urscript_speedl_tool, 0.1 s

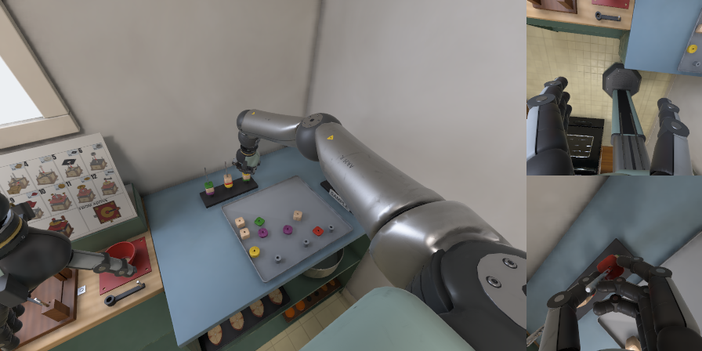R -70 619 728, -10 93 35, 97 17 -17, 0, tips 0 -27 145, 23 13 146, 0 -15 123, -23 -20 110. L -289 362 129, 0 100 0, 85 0 53, 126, tips 0 76 145, 23 -74 147, 0 -74 147, -23 -74 147. Base. Head -32 42. Camera 727, 0 67 74, 100 0 0

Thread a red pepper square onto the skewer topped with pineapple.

speedl(in_tool([0.000, 0.000, 0.000, 0.00, 0.00, 0.00]), a=5) # right
rq_move(255) # right
set_thumb([0.000, -0.040, -0.004]) # right
set_index([0.000, 0.000, 0.000]) # right
set_middle([0.000, 0.000, 0.000]) # right
set_ring([0.000, 0.000, 0.000]) # right
speedl(in_tool([0.001, -0.003, 0.001, 0.00, 0.00, 0.00]), a=5) # left
rq_move(0) # left
set_thumb([0.000, 0.000, 0.000]) # left
set_index([0.000, 0.000, 0.000]) # left
set_middle([0.000, 0.000, 0.000]) # left
set_ring([0.000, 0.000, 0.000]) # left
set_base([0.000, 0.000, 0.00])
set_head([0.00, 0.00])
